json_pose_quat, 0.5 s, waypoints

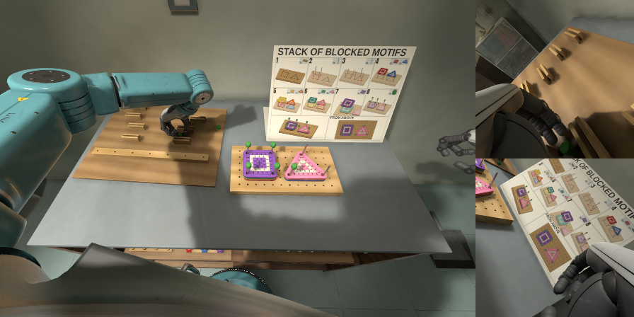R 556 -452 121, 8 9 -99, 71 69 12, 9, tips 18 30 107, 18 64 107, 7 43 74. L 549 330 34, -1 0 -100, 17 -99 0, 25, tips 15 -27 124, 24 -67 126, 6 -66 126. Base. Head 14 55. Camera 158 17 521, 56 14 -82, 24 -97 0
{"right": {"position": [0.556, -0.452, 0.121], "rotation": [0.021, 0.388, 0.920, 0.058], "gripper": 0.009, "thumb": [0.018, 0.030, 0.107], "index": [0.018, 0.064, 0.107], "middle": [0.007, 0.043, 0.074]}, "left": {"position": [0.549, 0.330, 0.034], "rotation": [0.001, -0.996, -0.085, 0.003], "gripper": 0.025, "thumb": [0.015, -0.027, 0.124], "index": [0.024, -0.067, 0.126], "middle": [0.006, -0.066, 0.126]}, "base": [0.000, 0.000, 0.000], "head": [0.244, 0.960]}

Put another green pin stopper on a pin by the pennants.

{"right": {"rotation": [0.020, 0.385, 0.921, 0.055], "thumb": [0.018, 0.029, 0.107], "index": [0.018, 0.063, 0.108], "middle": [0.007, 0.044, 0.073]}, "left": {"position": [0.549, 0.330, 0.027], "rotation": [0.001, -0.996, -0.085, 0.001], "gripper": 0.017, "thumb": [0.015, -0.032, 0.124], "index": [0.024, -0.063, 0.125], "middle": [0.006, -0.062, 0.126]}, "base": [0.000, 0.001, 0.000], "head": [0.227, 0.959]}
